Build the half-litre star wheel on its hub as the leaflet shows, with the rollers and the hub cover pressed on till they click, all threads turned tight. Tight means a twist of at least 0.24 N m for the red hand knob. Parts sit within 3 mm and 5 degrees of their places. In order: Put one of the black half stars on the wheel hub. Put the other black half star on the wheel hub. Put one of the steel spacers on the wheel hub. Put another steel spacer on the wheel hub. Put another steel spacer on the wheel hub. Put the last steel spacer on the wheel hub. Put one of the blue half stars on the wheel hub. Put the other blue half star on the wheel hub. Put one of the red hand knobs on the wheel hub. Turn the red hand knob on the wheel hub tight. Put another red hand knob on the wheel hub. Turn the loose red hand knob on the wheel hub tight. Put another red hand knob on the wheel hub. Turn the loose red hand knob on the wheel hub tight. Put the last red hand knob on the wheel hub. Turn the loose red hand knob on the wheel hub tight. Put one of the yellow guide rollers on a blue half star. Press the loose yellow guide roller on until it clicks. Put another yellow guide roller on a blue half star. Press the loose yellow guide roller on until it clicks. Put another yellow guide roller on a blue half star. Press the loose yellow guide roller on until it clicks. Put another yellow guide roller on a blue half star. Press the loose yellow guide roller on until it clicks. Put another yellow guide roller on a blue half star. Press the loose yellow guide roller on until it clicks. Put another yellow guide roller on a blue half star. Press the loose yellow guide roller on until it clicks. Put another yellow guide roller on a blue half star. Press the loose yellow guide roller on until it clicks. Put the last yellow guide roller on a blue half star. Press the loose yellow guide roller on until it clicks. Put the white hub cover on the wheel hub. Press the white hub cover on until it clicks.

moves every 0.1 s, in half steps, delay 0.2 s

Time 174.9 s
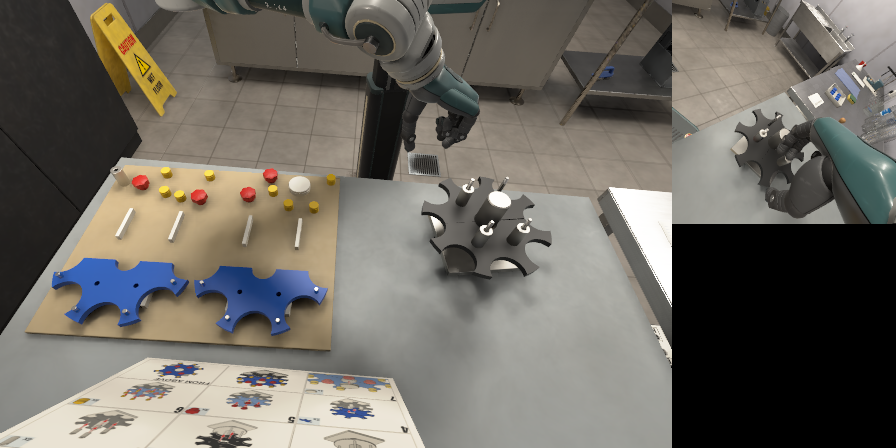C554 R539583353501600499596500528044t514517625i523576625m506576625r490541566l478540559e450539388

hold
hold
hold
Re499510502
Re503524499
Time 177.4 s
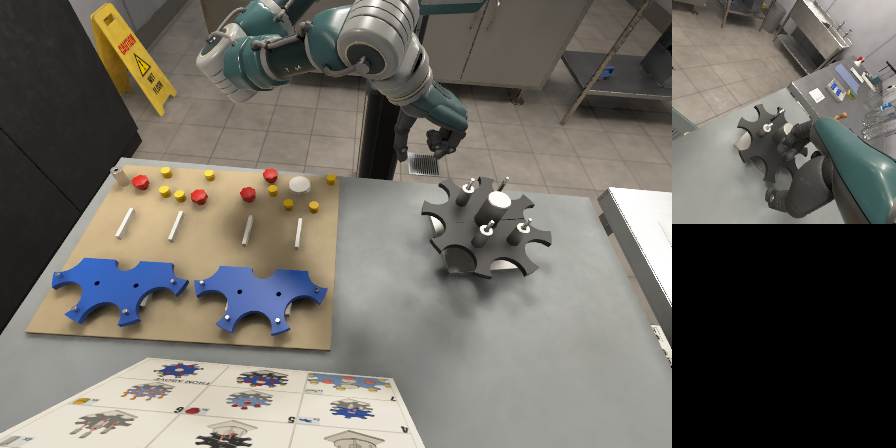C554 R536590353500600499597500524044t514517625i523576625m506576625r490541566l478540559e461575391

R412504524500534500500
R445498515500522500500
R467498509500516500500
R469498507502516501500
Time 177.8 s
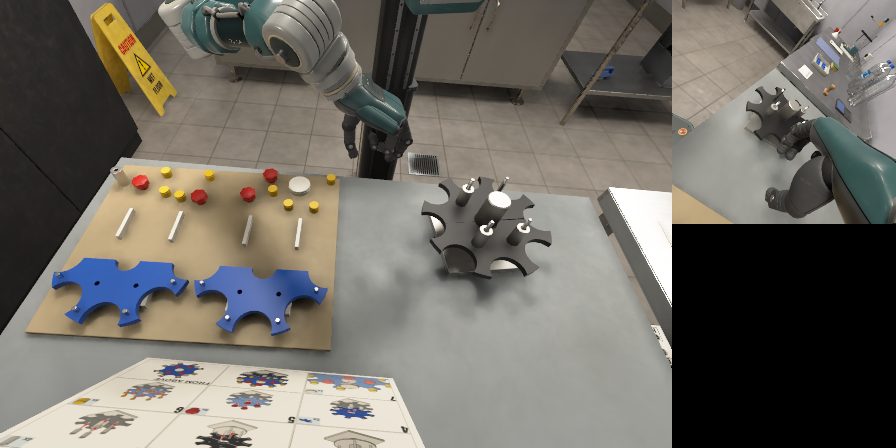C554 R517593357500600498600500501044t514517625i523576625m506576625r490541566l478540559e443567411

R464498510502516501500e466430543
R465496512500514500500e469420542
R470494512498512499500e487490540
R459494512500516500500e510580547
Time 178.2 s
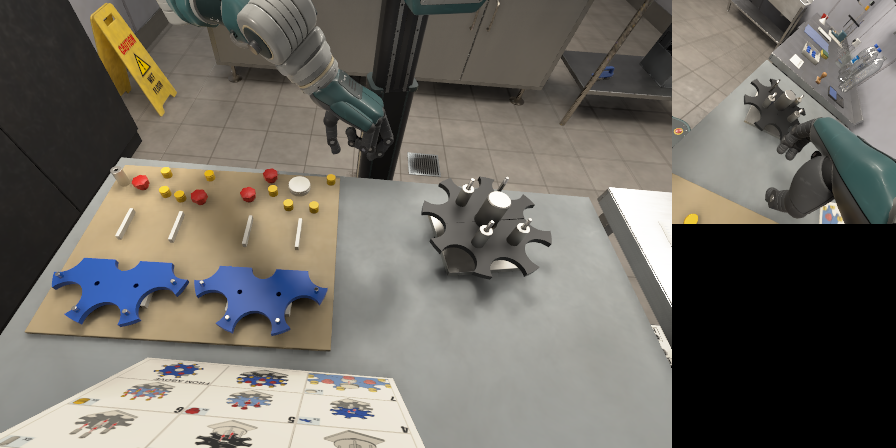C554 R510592359500600500599500490044t514517625i523576625m506576625r490541566l478540559e437556419

R437496514502526501500e524622561
R420496519502532501500e527604568
R414494523502534501500e525578568
R397492529501540503500e522554577
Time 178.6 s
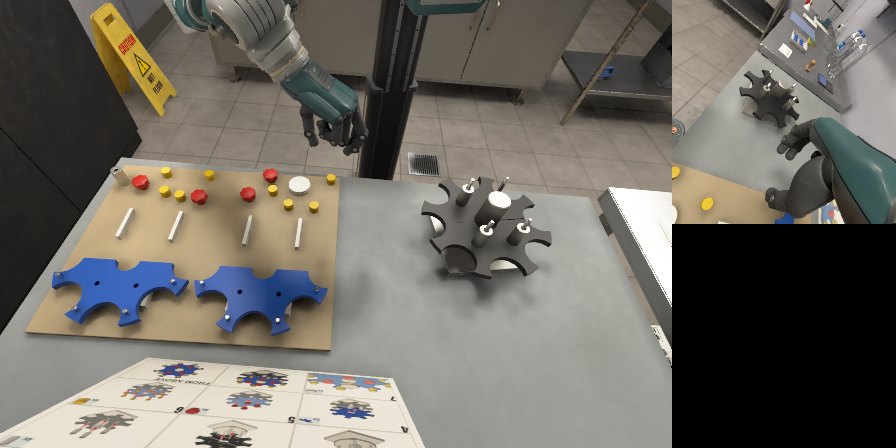C554 R500591361500600499597500476044t514517625i523576625m506576625r490541566l478540559e437565429

R376490532501550503500e522544581
R362488535502554501500
R360486536502554501500
R360488534502554501500
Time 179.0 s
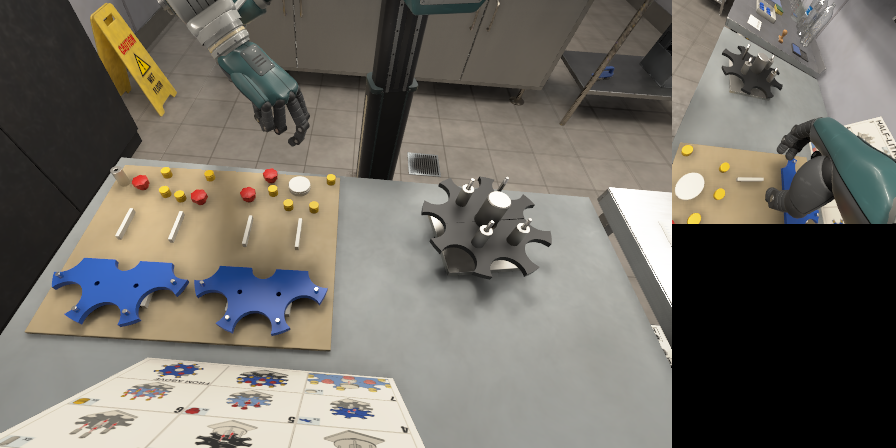C554 R473589367500600499582499443044t514517625i523576625m506576625r490541566l478540559e443580449

R363490533502554501500
R363492533502556501500
R363494533502556501500
R363498533502554501500
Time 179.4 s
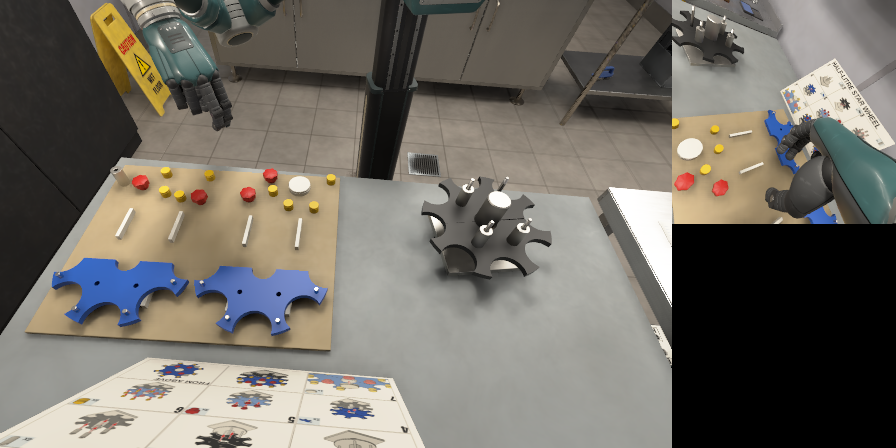C554 R448586373500600499559499419044t514517625i523576625m506576625r490541566l478540559e446584455

R363502533502554501500
R363508533502556501500
R364516531502556501500e490484505
R366530530502554501500
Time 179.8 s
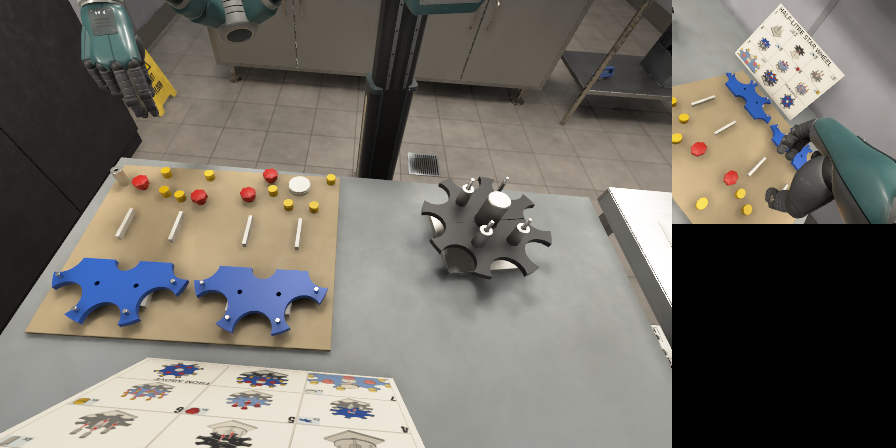C554 R419586379500600500523500403044t514517625i523576625m506576625r490541566l478540559e447583459

R373546528502550501500
R392570525502544501500
R414594518501536503500
R444620511501524503500
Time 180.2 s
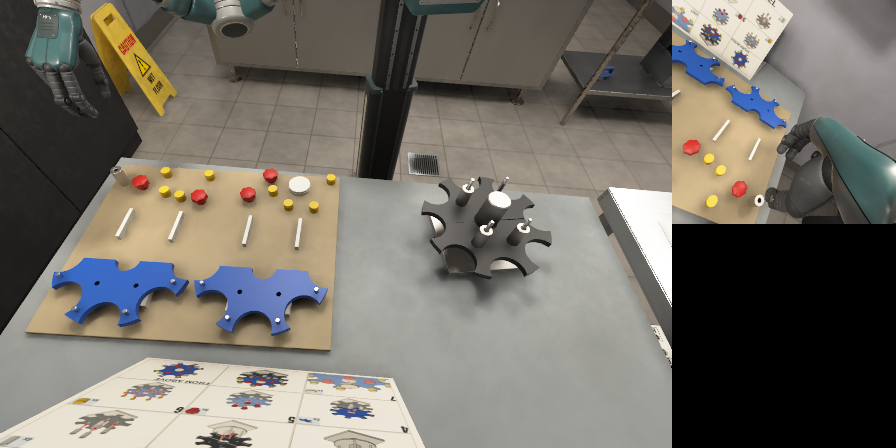C554 R391592386501600500486500401044t514517625i523576625m506576625r490541566l478540559e445581460

R468634505499514502500
R489634500500508500500
R501618498
R506586496
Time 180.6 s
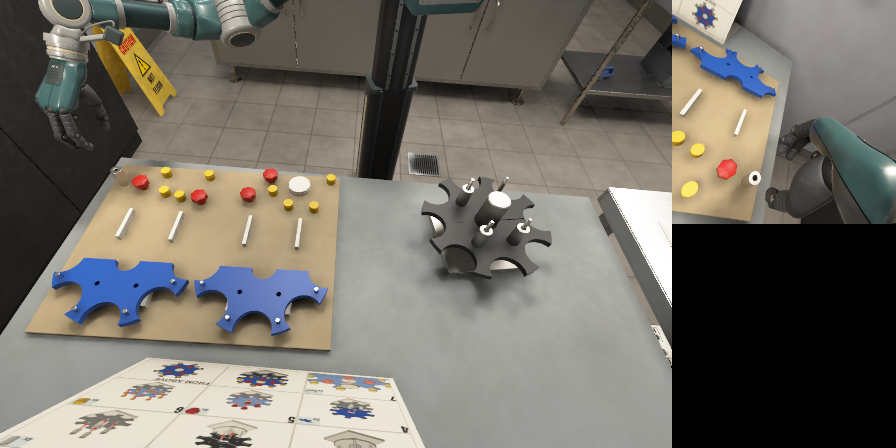C554 R379616388501600500471500404044t514517625i523576625m506576625r490541566l478540559e448586459

R505554498
R503524499
R504508500
hold
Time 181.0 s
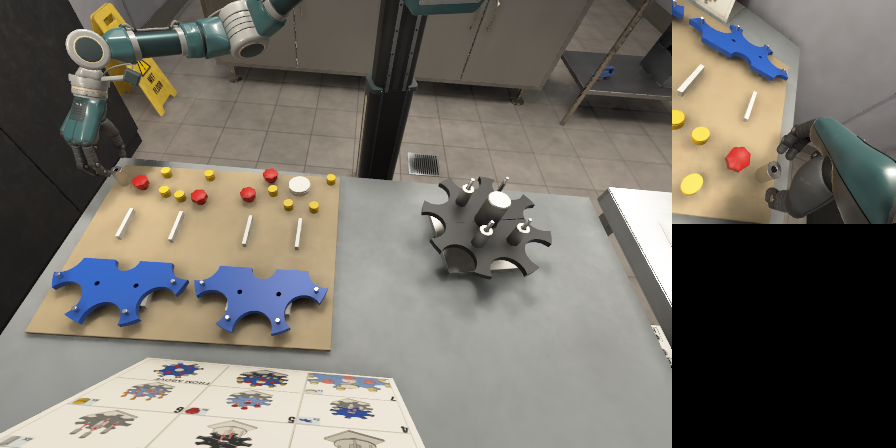C554 R379632388501600500470501405044t514517625i523576625m506576625r490541566l478540559e452591457

hold
hold
hold
R503498499
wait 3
R502508494t501506500i500495500m500495500
R502518490
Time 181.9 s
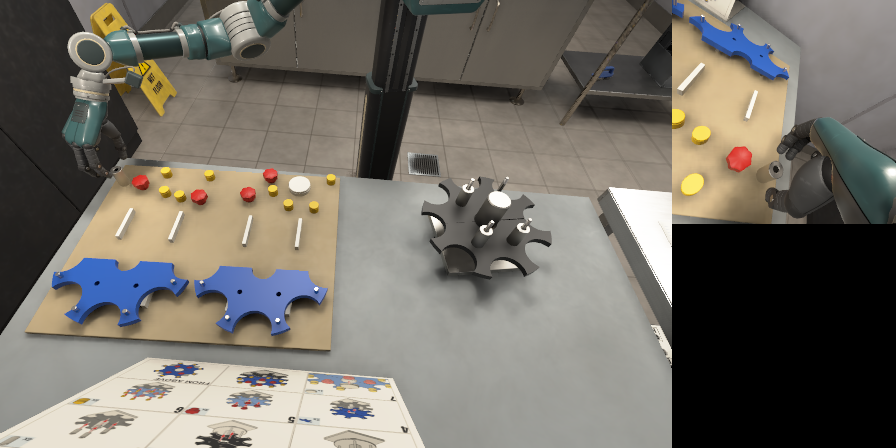C554 R380633388501600500470500405044t514517625i523576625m506576625r490541566l478540559e453592457

R504522491i500495500m500495500
R504518495t500505500i500495500m500495500
R504510500t500505500i500495500m500495500
R504504501t500505500i500495500m500495500
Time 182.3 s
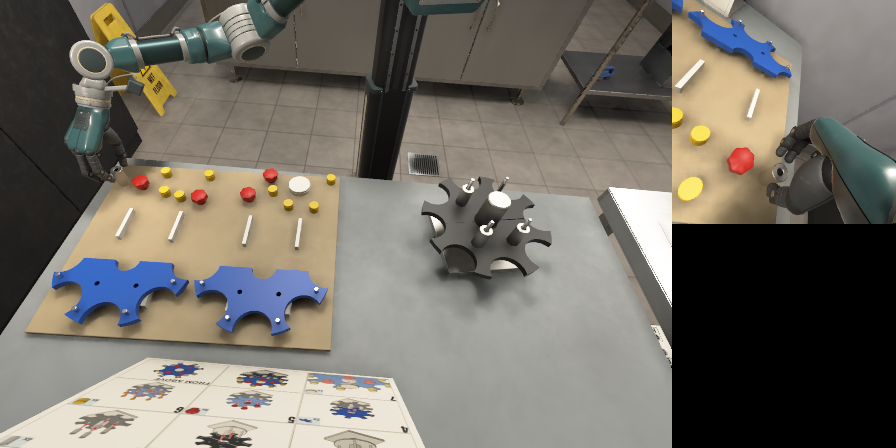C554 R379637386501600500470501404032t515523625i523570625m506570625r490541566l478540559e453592455

Rt500505500i500495500m500495500
Rt500505500i500495500m500495500
Rt499500500i500495500m500495500
Ri500495500m500495500
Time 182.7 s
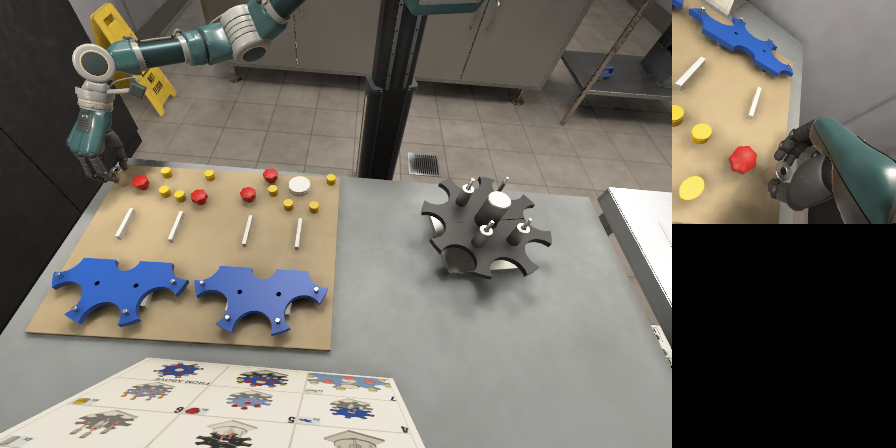C554 R380637387501600500470500405021t515528625i523565625m506564625r490541566l478540559e453593455

Ri500495500m500500499
R502498501i500495500
Ri500494500
R502496501t501507498i500498499m500497499r500500499
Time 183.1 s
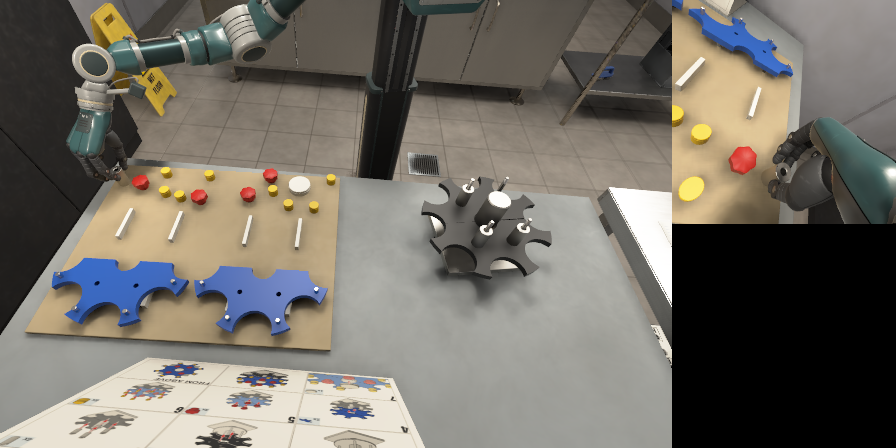C554 R380637386501600500470500405018t515527625i524559626m506562625r490541566l478540559e453593455

R502484501t502513497i499497498m500494499r500500497l501500498
R506466500
R522444498499494502500t501512497i499495498m500494498r500500497l501501497
R545434496499486502500t501513497i499493498m500492497r500500497
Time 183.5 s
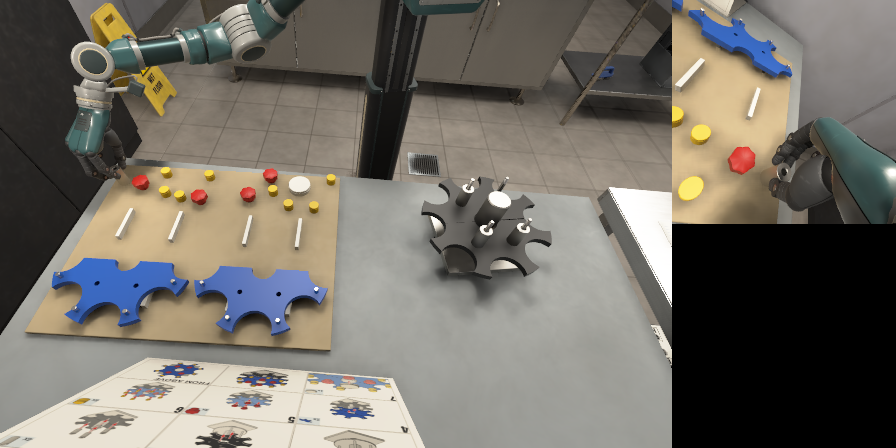C554 R379635387501600500470501405015t515529624i524558625m506562625r490541565l479540558e453592455

R582438493500476500500t501515496i498492497m499491496r500500497l500500498
R613448490500466500500t501517495i498492497m499490496r500500497l500500498
R634458487500460500500t501519494i498491497r500500497l500500498
R642464486500456500500t501520493m500490495l500501498
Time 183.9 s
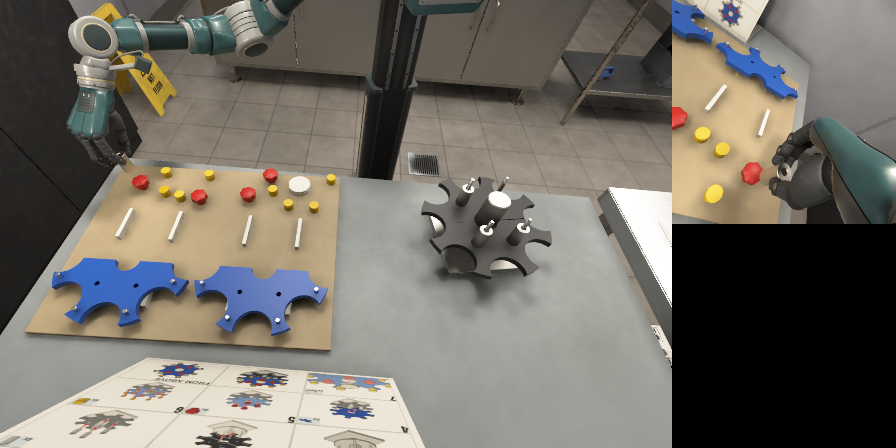C554 R395622385500600500486500401014t515530624i523557625m506561625r490541561l479540555e456593462

R645470485499456497500r500501497l500501498
R645474485499456497500i498491496l500501498e517506522
R646476483501456498500
R648478484501454498500t501519494r499501499l500501499
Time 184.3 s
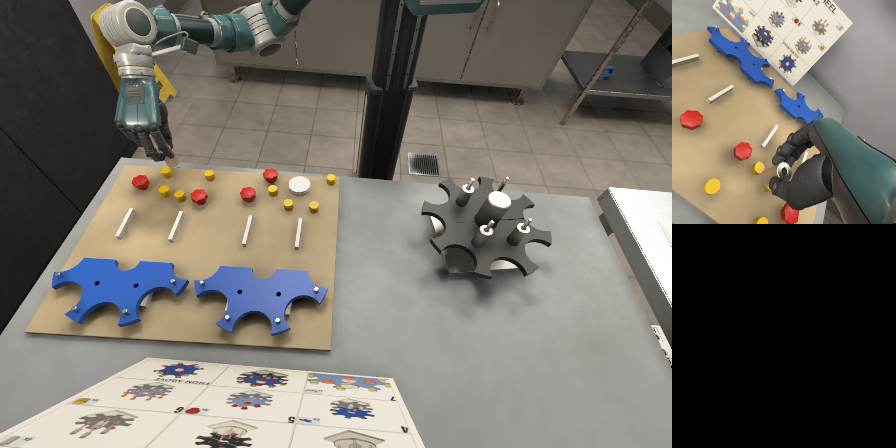C554 R420617383499600500512500401014t515531624i524557625m506561625r490541558l478541552e460596467

R648478484501454498500
R648478484499456497500
R646480483498456499500
R646480483498456499500
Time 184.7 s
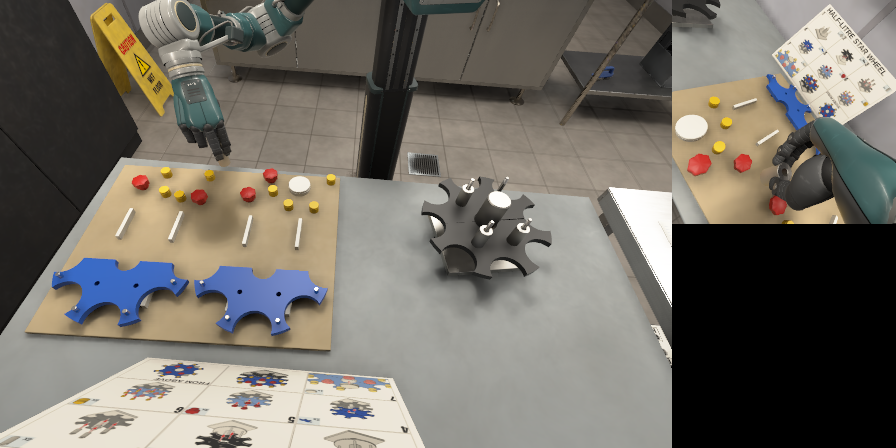C554 R450613380499600501543501410014t515530624i523557625m506561625r490542557l478542551e463597470

R648480484501454498500
R648480482501454498500
R648482482499456497500
R648482482498456499500e477498416
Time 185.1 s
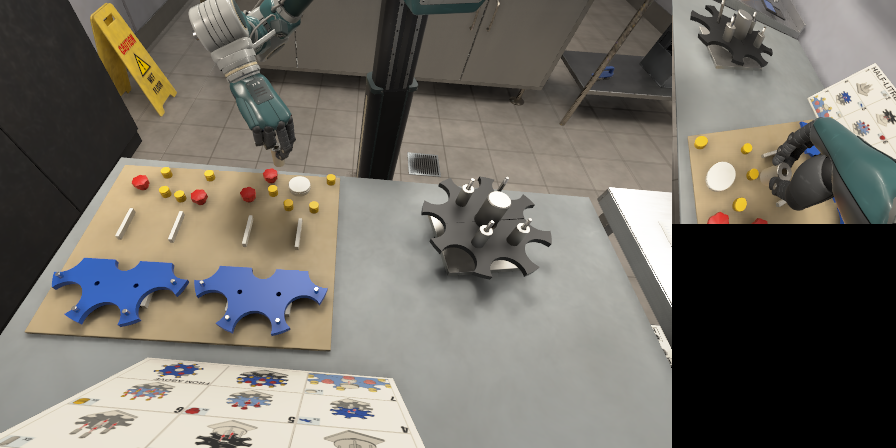C554 R480609377499600501569501428014t515530624i523557625m506561625r490542556l478542551e461597466

R649482485498454499500e480498396
R649480485501454498500e487496377
R649482485501456498500e506500363
R650482483498456499500e533510354
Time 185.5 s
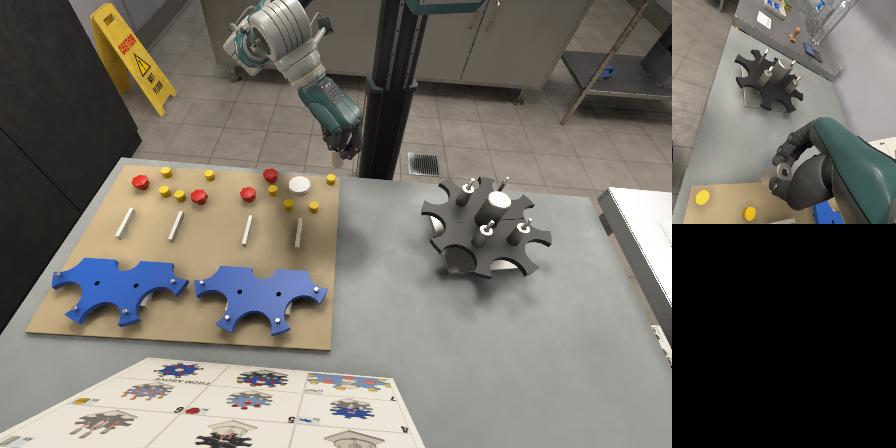C554 R510606374499600500588501453014t515530624i523557625m506561625r490542556l478542551e456596449

R649482485498456499500e567520354
R649482485499454497500e594524361
R651484487501454498500e613520372
R651486487498456499500t500519494i499492497m499489495r500501499e625512385
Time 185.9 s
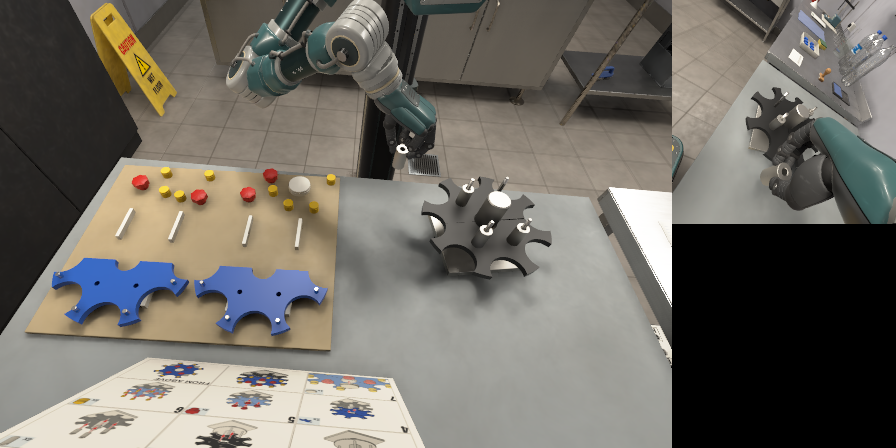C554 R540603371499600500598501482014t515530624i523557625m506561625r490542556l478542551e462598419

R650486489498456499500e631500400
R645488490498456499500e629490415
R628492489499460497500
R606500492499468497500
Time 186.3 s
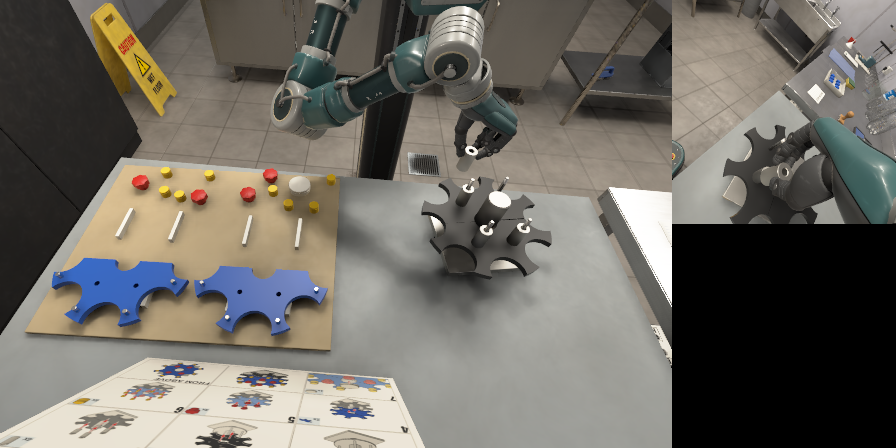C554 R570601368499600500599501514013t515530624i524557625m506561625r490543556l478542551e488600394

R570510497500480500500
R537516499500490500500
R513512501
hold
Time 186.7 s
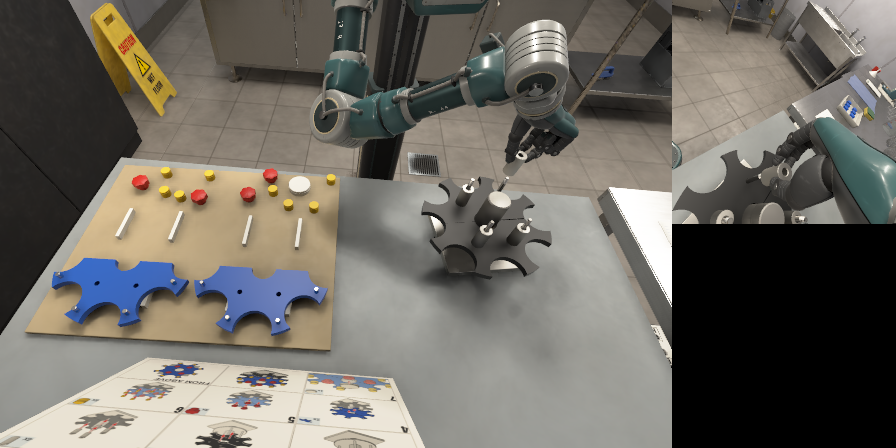C554 R590602366499600500594501534013t515530624i524557625m505561625r490543556l478542551e508597384

R503500503
R504500501
R503500503498500499500
R502504505495500496500
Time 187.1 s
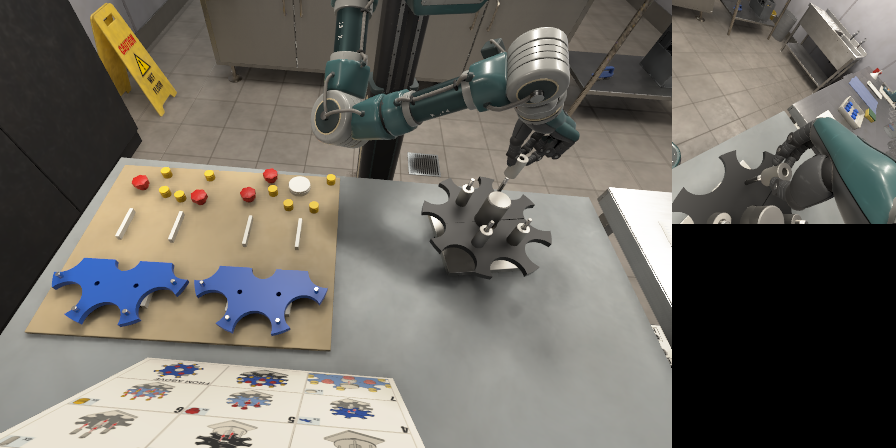C554 R590603366500600500594500534013t515530624i524557625m505561625r490543556l478542551e508598384

R503510510493500495500
R501512509
R502508505496500499500
R502508501
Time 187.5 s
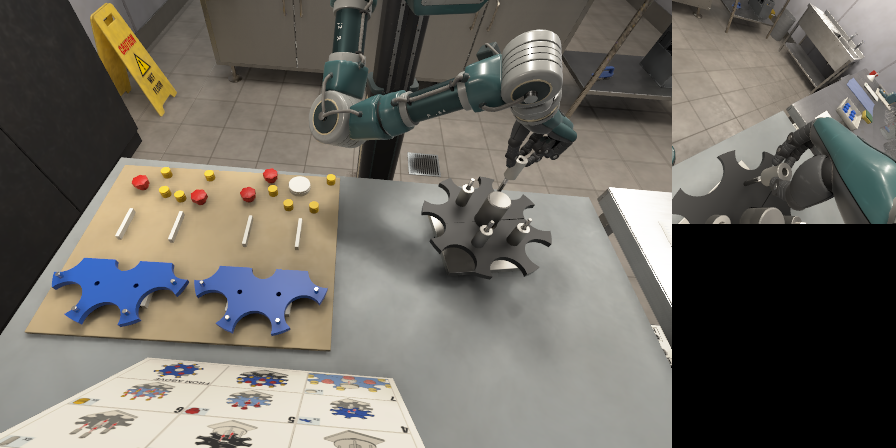C554 R590605367502600497594499534013t515530624i524557625m505561625r490543556l478542551e507599386

R502508501
R501510503
R501510503t501519494m500488494
R501512503
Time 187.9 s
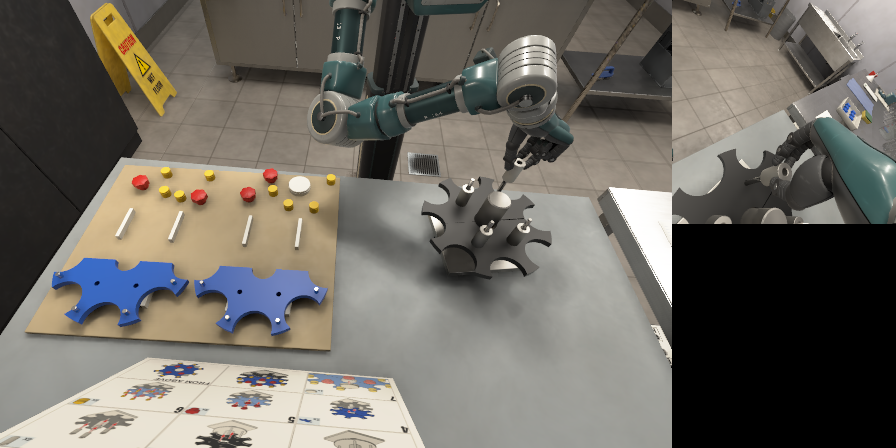C554 R590606367502600496594499534013t515530624i524557625m505561625r490543556l478542551e506600387

R502510501
R503510503
R503510503
R501510503
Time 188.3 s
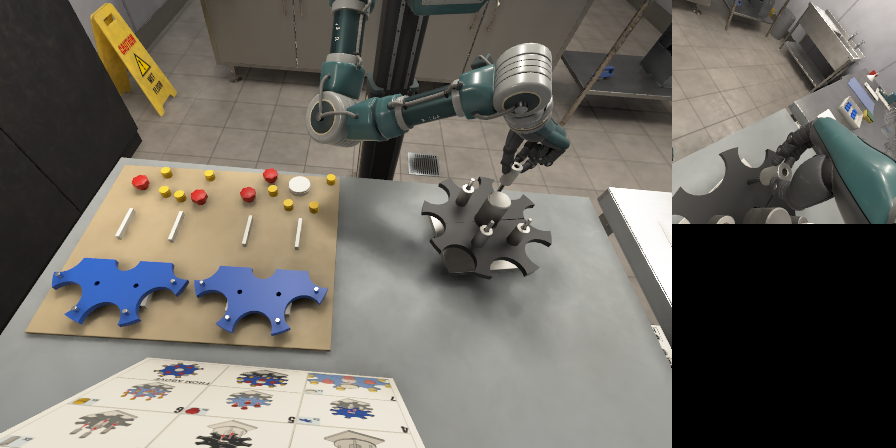C554 R590609367502600496594499534013t515530624i524557625m506561625r490543556l478542551e506600388

R501508503
hold
hold
R504500501
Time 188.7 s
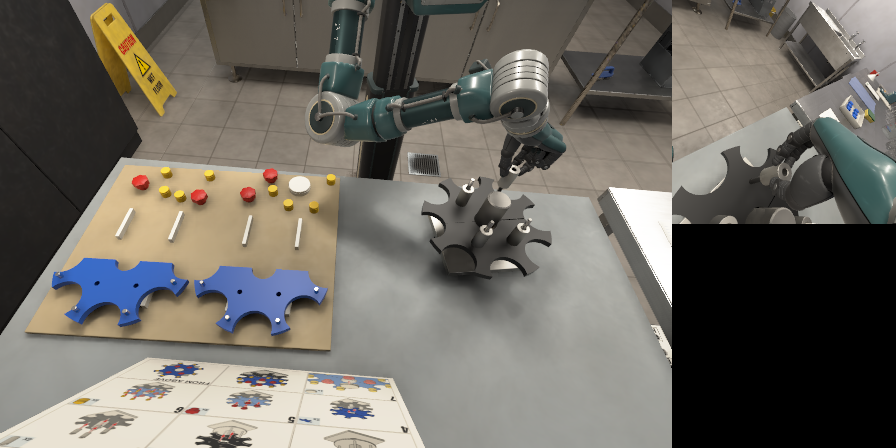C554 R590611367502600496594499534013t515530624i524557625m506561625r490543556l478542551e505601389

hold
hold
R502510501
R502524501
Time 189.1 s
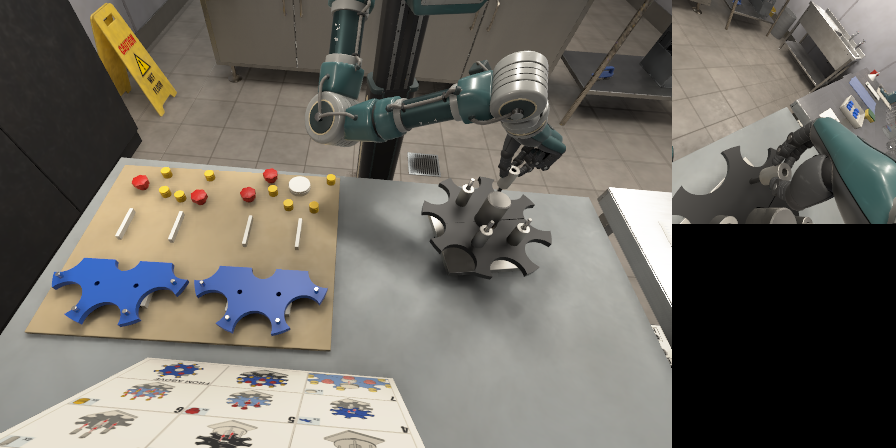C554 R590611367502600496594499534013t515530624i524557625m506561625r490543556l478542551e505601389

R502536501
R502540501
R502538501
R503532499
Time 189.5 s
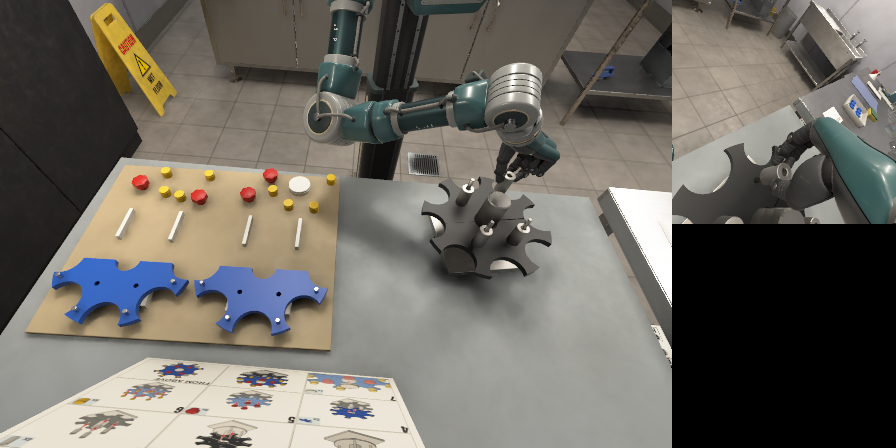C554 R590616367502600497594499534013t515530624i524557625m506560625r490543556l478542551e504602390

R504524500
R503518499
R502512501
R502510501
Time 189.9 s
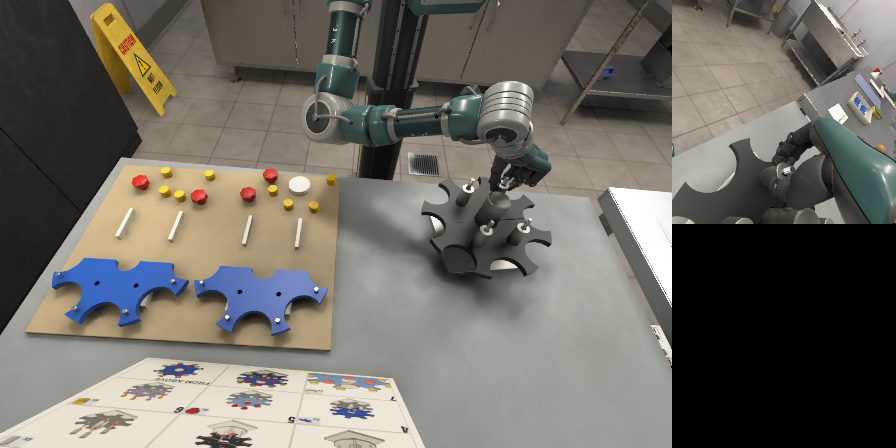C554 R590622367502600497594499534013t516530624i524557625m506560624r490543556l478542551e503604393

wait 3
Rt499510497i499497499m500494497
R503500499t499500500i500499500m500499500
Rt500499500i500501500m500501500
R502496501t500499500i500502500m500502500
R502484501t500499500i500502500m500502500e508500497
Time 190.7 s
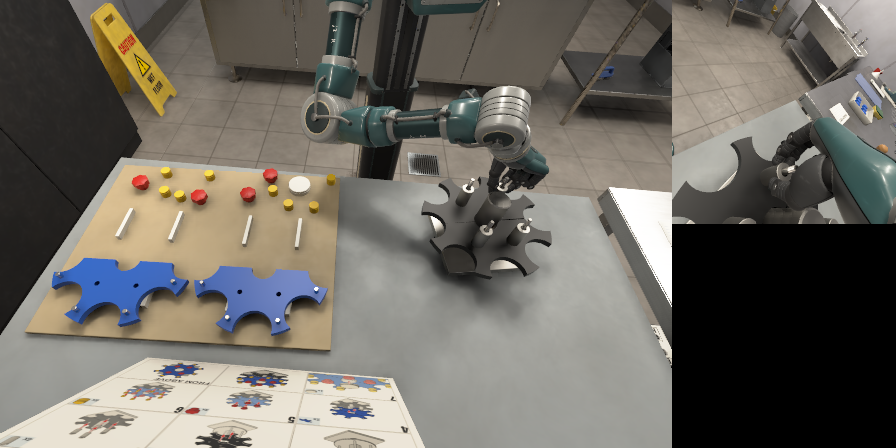C554 R590624367502600496594499534016t516528625i524557625m506561625r490543556l478542551e503604394

R500466500t500498500i500503500m500503500
R497444501t499493500i500512500m500509501r500499504l501498502
R488430498500502500500t499489499i500517500m500513500l500499503
R458442486502510501500t499492499i500513500m500510500r500498507l501498505
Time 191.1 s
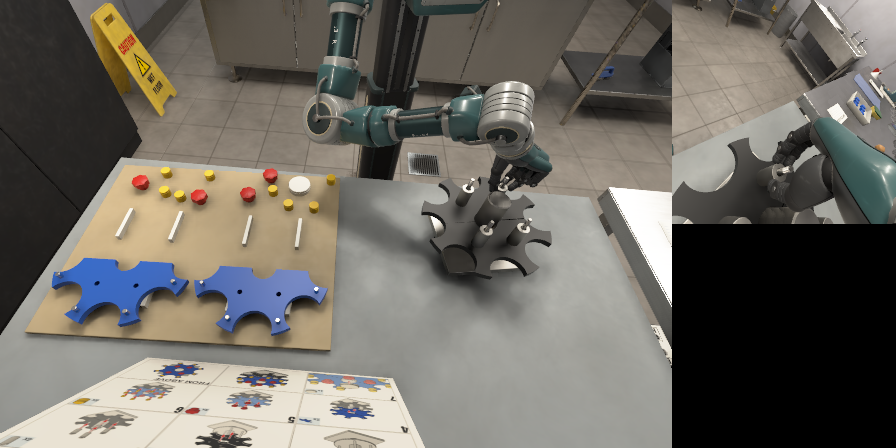C554 R590621366502600496594499534020t516526625i524560625m506563625r490543556l478542551e504604393

R425466473504518500500t500496500m500506500l500499503
R393488461504524500500r500501503
R377500453504528500500r500500502l500500502e410494534
R368508447504530500500r500500502
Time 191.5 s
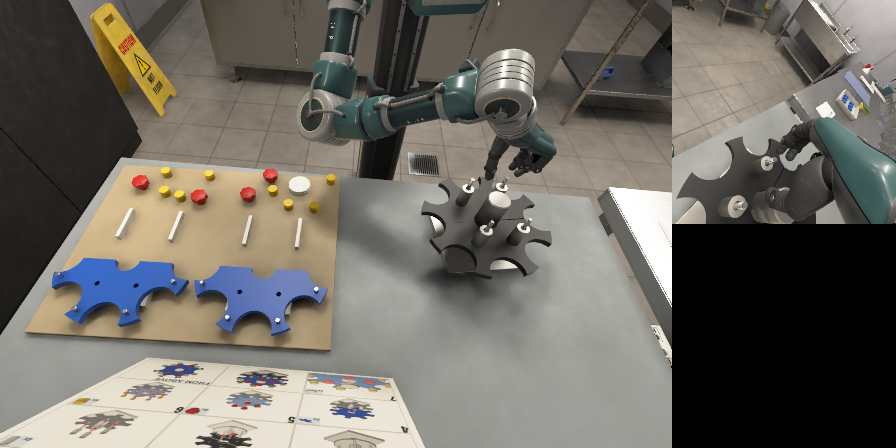C554 R582609363502600497596499528043t515517624i524576625m506575625r490541563l478540556e499601390

R368512447505530498500r500499502
R368516447505530498500l500500502
R368518447504532500500
R367518449504532500500r500500501e436480544
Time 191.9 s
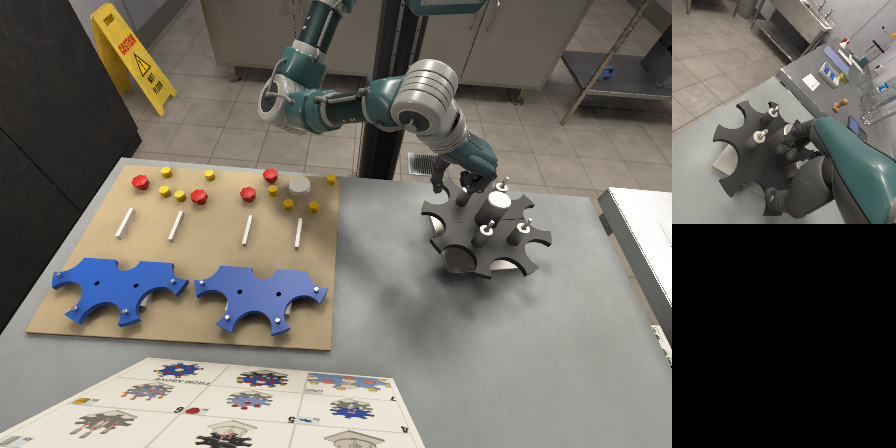C554 R555610353503600500600497507044t515517625i524576625m506576625r490541565l478540558e479599398

R367518449503530499500l501499501e446480541
R367520449503530497500e455480534
R368520447503530497500
R368522447503530497500
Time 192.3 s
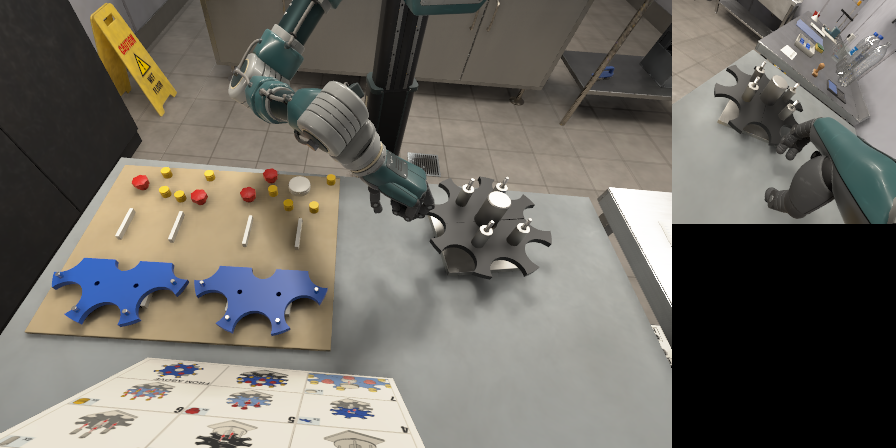C554 R527614342505600502599495485044t515517625i524576625m506576625r490540566l478540559e465595407

R367522449503530499500
R369522450503532499500
R369524450503532499500
R369526450503530497500
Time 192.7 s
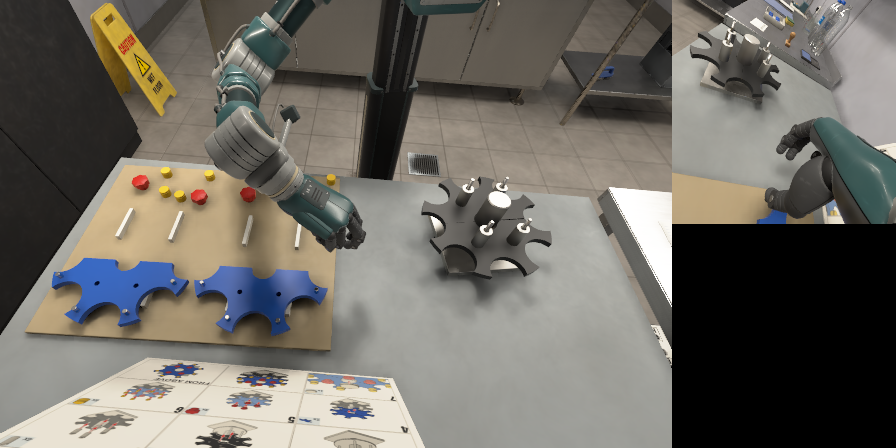C554 R496619329509600503592493461044t515517625i524576625m506576625r490540566l479539560e457589412

R373528451501528496500
R389530455501526498500
R409532463500522500500
R444534478500514500500
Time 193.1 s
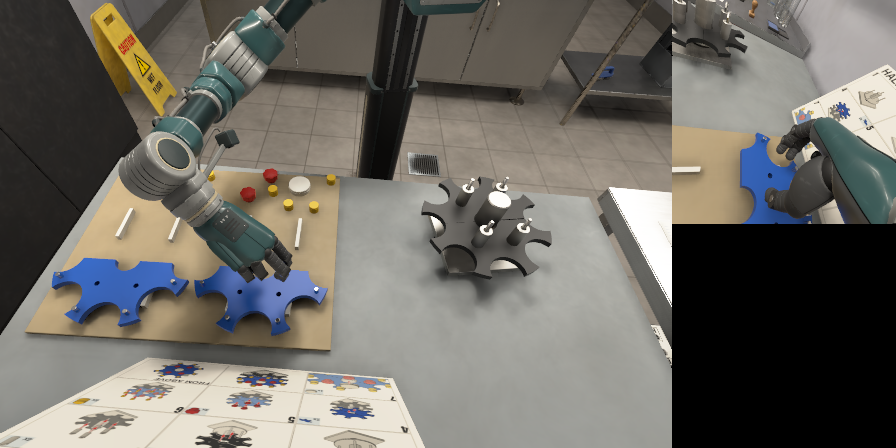C554 R472624319512599504583492444044t515517625i524576625m506576625r490540566l479539560e456586408

R476530491
R496518499499502502500
R502506501
hold
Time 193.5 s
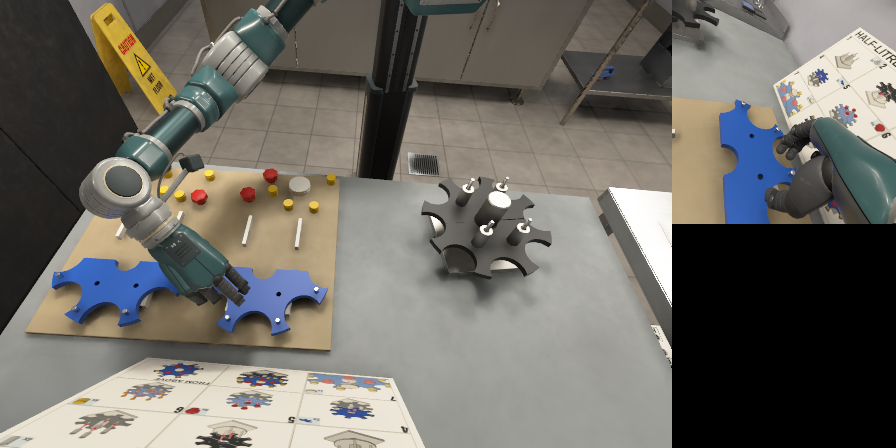C554 R458631314514599503576491435044t515517625i524576625m506576625r490540566l479539560e458583402

R503498503
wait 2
R502496505
R502496507
hold
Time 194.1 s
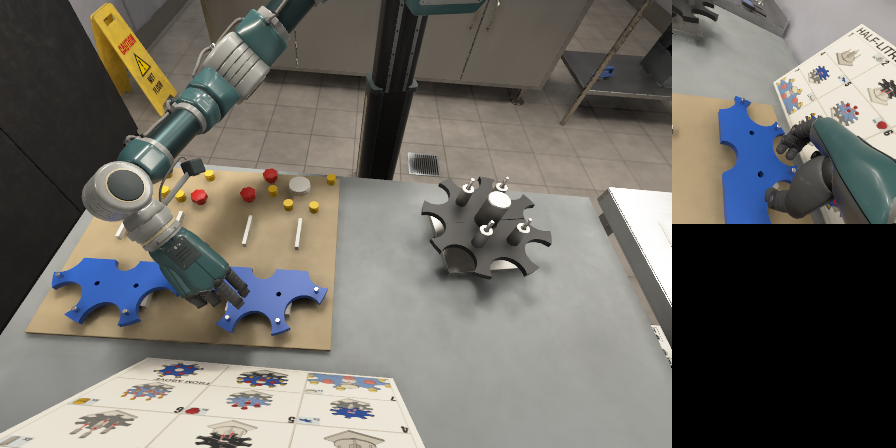C554 R457632313513599502576491435044t515517625i524576625m506576625r490540566l479539560e458584402

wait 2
Ri500501500
Rt500494501i500509500m500504500r500500501
Rt500477499i499527496m500518499r499502515l500499505
Rt499460492i498542488m499532495r497524541l499506528
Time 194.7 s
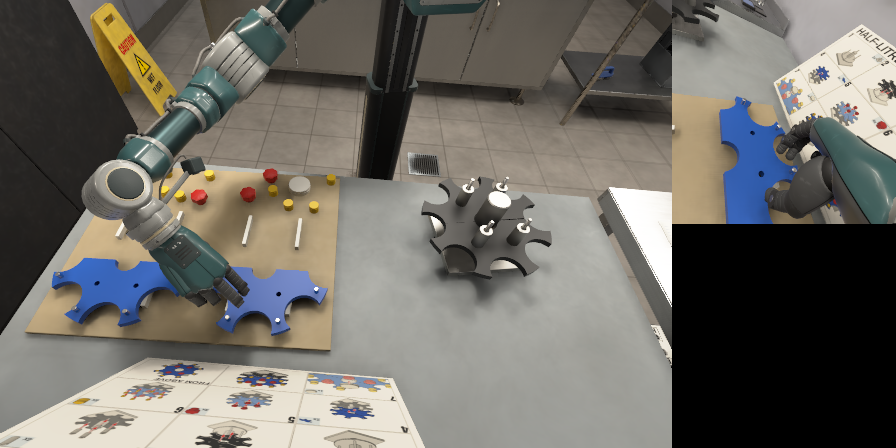C554 R457632314513599502576491435045t515517625i524576625m506576625r490540566l479539560e458584402

Rt498458484i497540484m498545485r496564544l494540544
Rt500469482i498528485r498587520l488577525
Rm499519490r500566497l491578495
Rm500508495l495545482
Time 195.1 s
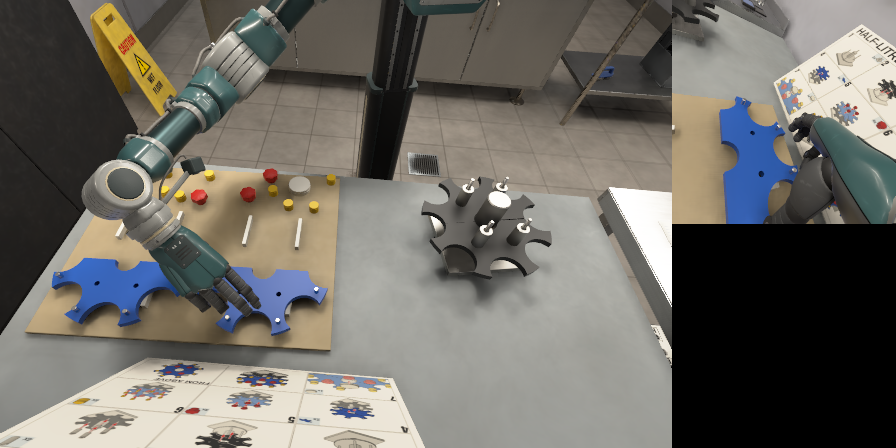C554 R457632314513599502576491435096t514473616i522621613m505617617r486581615l476559601e458584402

Rm500504497r501509495l502513489
R501500503t500502502i500497502m500498502r500498503l504496504
R497512503500502500500t500508507i500492507m500490508r500491508l503492508
R494528504t500511510i500489510m500488510r500487510l502495505
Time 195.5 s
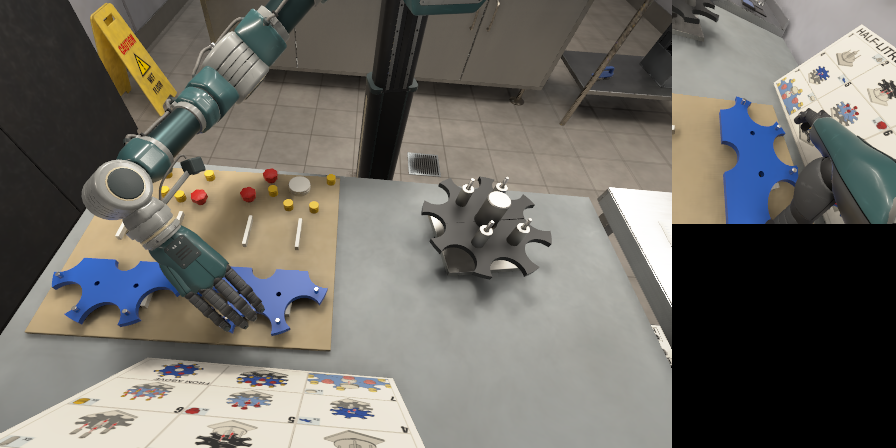C554 R457632314513599502576491435096t515464606i521630607m504630609r487630605l469621588e458584402

R496540505t500510508i500490509m500490508r500493505l500496504
R499546502t500508505i500495504r500494504l500498502
R501538503t500503502i500497501m500499500
R503524503t500506502i499491503m500495501
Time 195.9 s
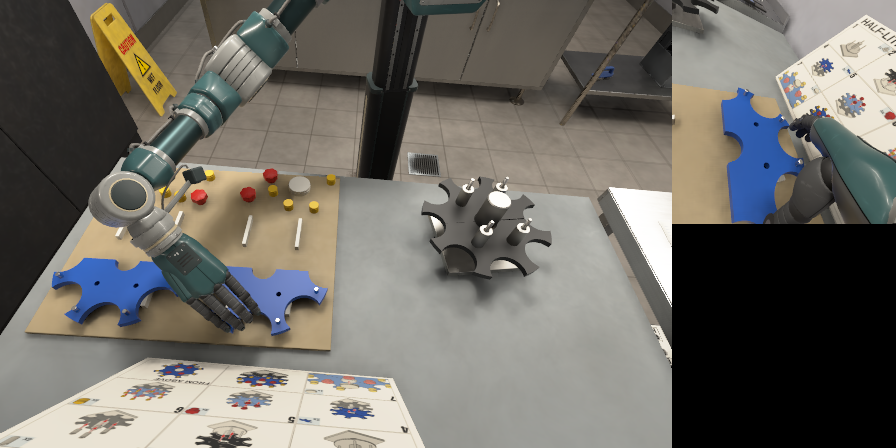C554 R456638314514599502575491434096t515475616i521618617m504617619r487619615l472614595e459584401

R503514503t500495497i500497502m500499501
R503508503t500498499m500500501
Rt500513504i500496501m500497500
Rt501535508i499485504m500490501
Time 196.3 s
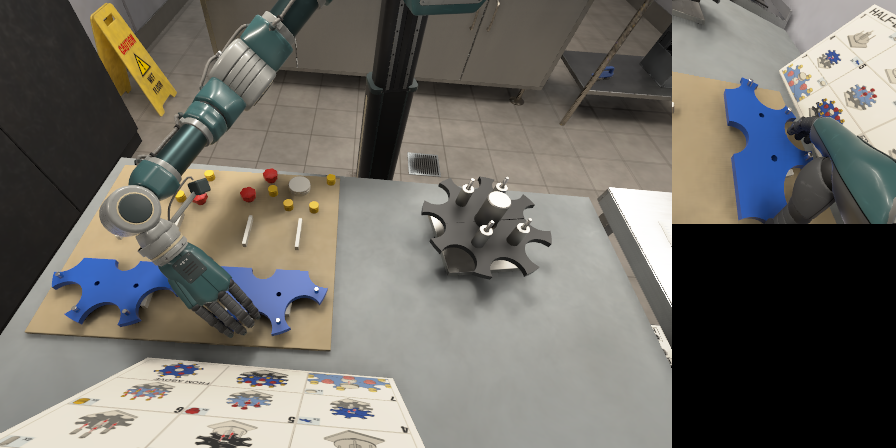C554 R456644314514599502575491434096t515477617i521613619m504614621r487616617l472613596e461585400

Rt500498499i500502499m500501500
Rt500497500i500500501m500502501r500494503l500495504
Rt500497499i501489505m500491504r500492505l500494504
Ri500475505m500478504r500479505
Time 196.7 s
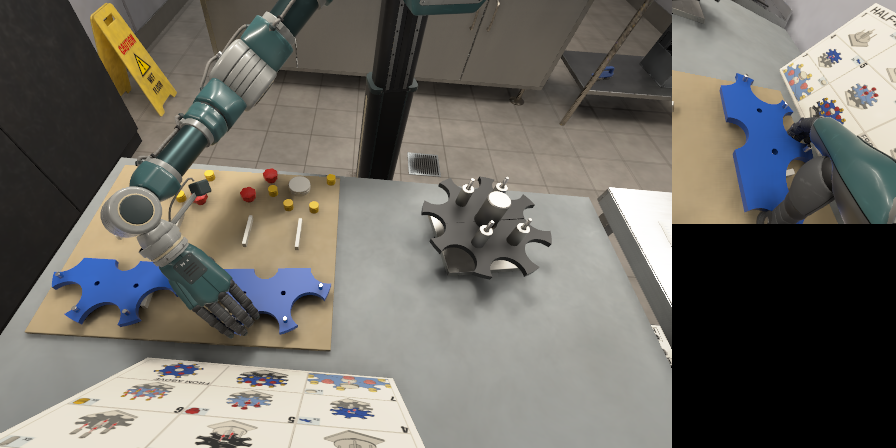C554 R456644314514599502575491434096t515488621i520611620m504611621r488616617l472613596e462585399

Ri501475504m499479503r499475505
Ri503475503m499480502r497474503
Ri504475501m499480500r496474501
Ri505474501m499479499r495474500
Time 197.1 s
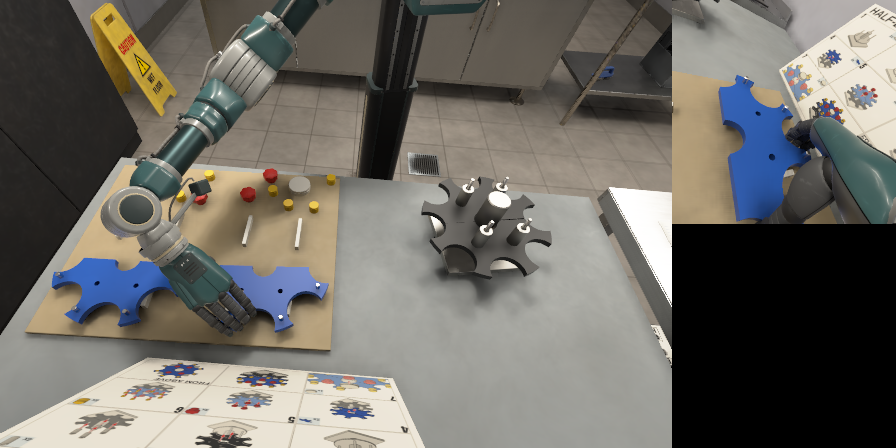C554 R456644314514599502575491434096t518481619i520597625m504593626r487598623l472607600e462585399

Ri506474500m499477496r496474499
Ri506474499m500476495r496474499
Ri506474499r497474498
hold
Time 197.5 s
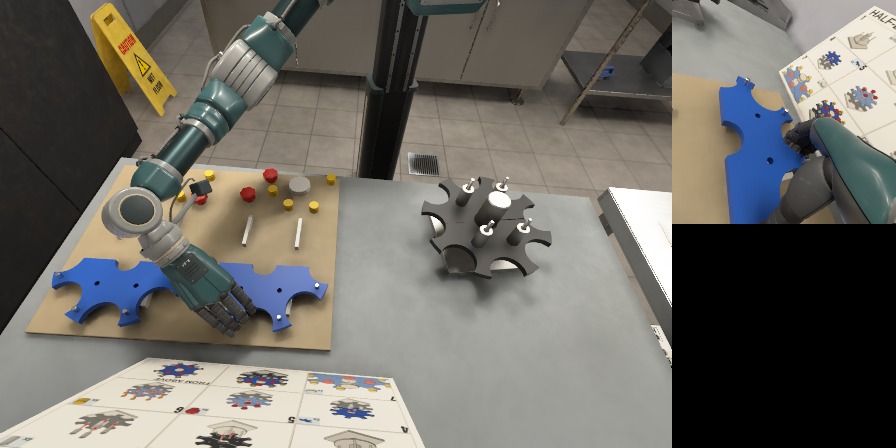C554 R457644313514599502575490435096t522476617i521592625m502587626r485592624l471607600e462585399

hold
R495494507
R495488507
R495476507
R498466506
